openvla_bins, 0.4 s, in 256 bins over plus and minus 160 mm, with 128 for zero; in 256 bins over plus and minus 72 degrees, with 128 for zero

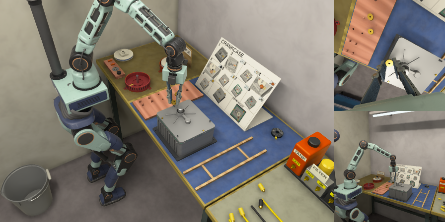R 34 -53 1358, 0 72 70, 96 20 -21, 24. Base. Camera 1061, 0 -72 -70

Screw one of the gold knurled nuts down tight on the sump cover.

128 135 133 128 128 128 26 128 128 128
